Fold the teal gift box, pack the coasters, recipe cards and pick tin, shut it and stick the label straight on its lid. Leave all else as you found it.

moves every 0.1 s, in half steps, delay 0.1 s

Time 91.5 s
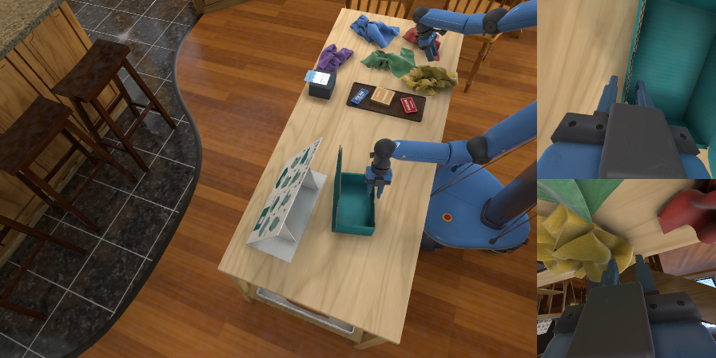C561 R690805589546585473555497584030e717729551 L590812402496594467401500514030e672753415

hold
hold
R467496483498474517483 L502462518500502500500
R434492466494448533500 L506424538500508497483
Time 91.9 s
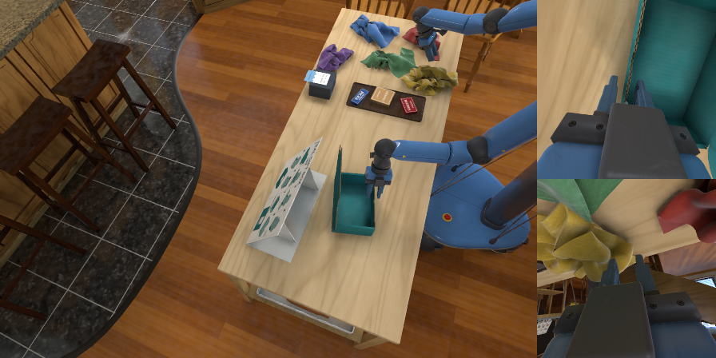C561 R690805588546585473555497584030e717729551 L590812402496594467401500514030e672753415

R419488455494436538500 L512430563501534493500
R413488455497434538500 L518458587502566486500
R412488454499432537500 L521482601502584483500
R410488455500428538500 L523496608502590483500
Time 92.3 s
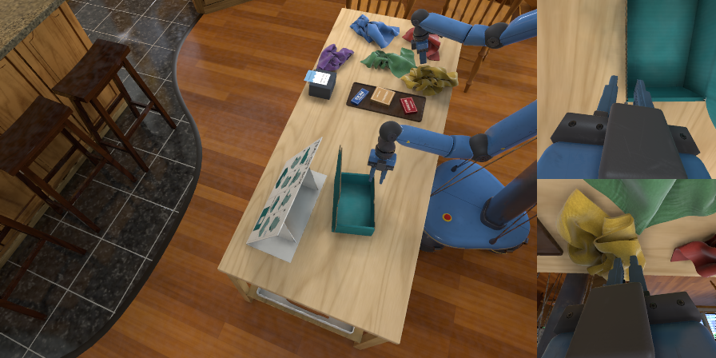C561 R674803580531594487512510599013e719738539 L592799415492595469408505539023e675754419

R412488454503428535500 L523500611501590482500
R412486454504428534500 L523500611499590483500
R412486454506428532500 L521500610499590486500
R410486453508428532500 L523502608500590489500
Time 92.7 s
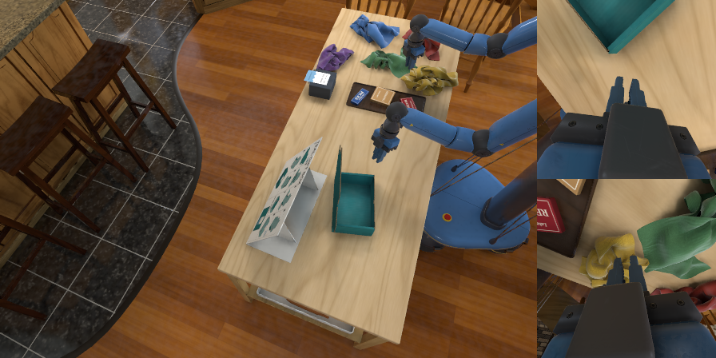C561 R654800570508600499457504590013e719743530 L597798440486596477455514588013e678755424

R412484451513428531500 L523500608498590490500
R413484452515430531500 L524498609498590490500
R442488468511452521500 L524498609497590492500
R478496488503482508500 L521500610495590493500
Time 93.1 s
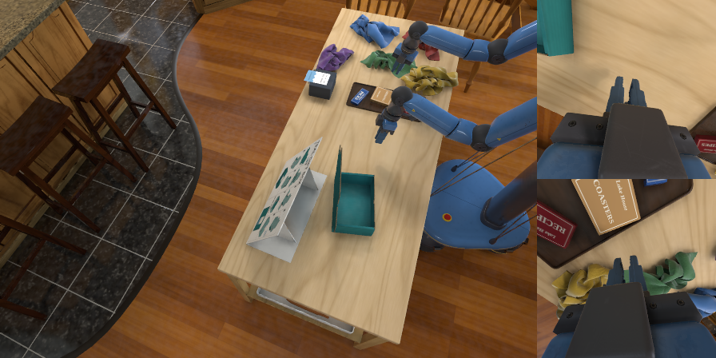C561 R634797559483598506417483554013e718744524 L602798464481597487522517596013e680754429

L523500611495590493500
L524500609496590496500
L524498609497590497500
L524498609497592500500
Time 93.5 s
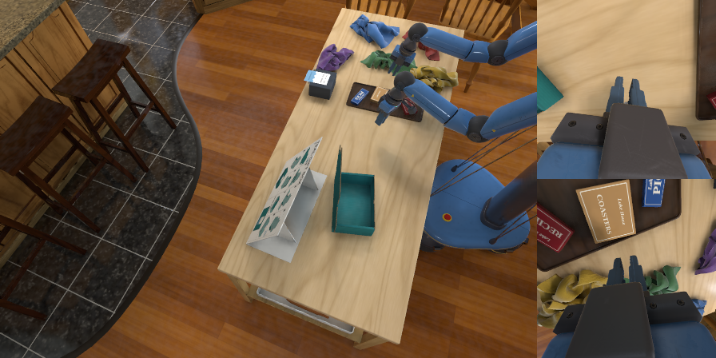C561 R632797557479598505414479547013e718744523 L607798488480598497578518559013e678752438

L526498608497592500500
L526500608496590502500
L524498609497590503500
L524498607499588504500
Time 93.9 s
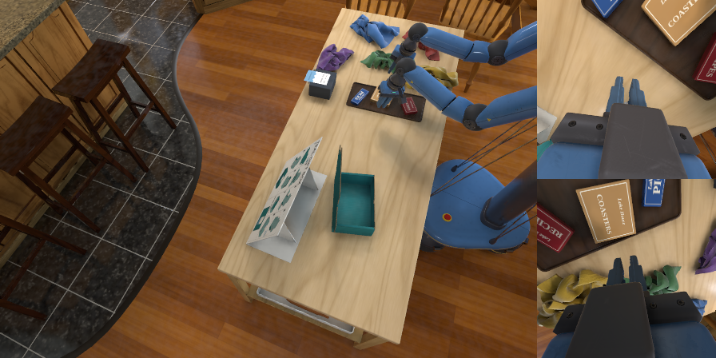C561 R632797557479598505414479547013e718744523 L612798512481598507598519495013e676747448

L517498573499560504500
R500498500
hold
L498498496503500500500
